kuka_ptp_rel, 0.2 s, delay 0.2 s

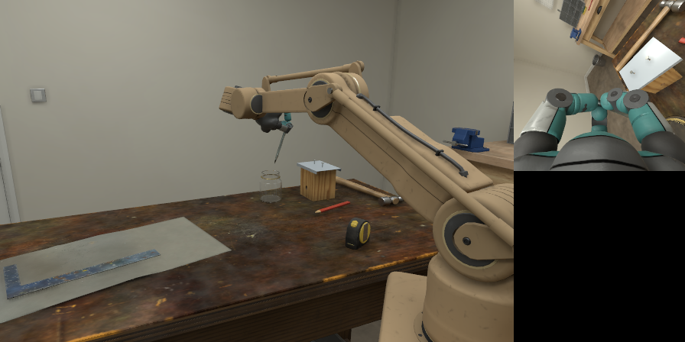R joints 36 63 95 -69 90 -89, 530 -609 260, -54 -76 -36, 22 29 -93, 6, tips 0 -14 109, 12 7 111, -12 7 110. Torso joints 106. Camera 153 571 413, 37 -90 -25, -92 -38 -1

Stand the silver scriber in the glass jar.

PTP_REL {A1 -0.01, A2 0.30, A3 -0.19, A4 -0.01, A5 0.02, A6 -0.03}
GRIP(0.0)
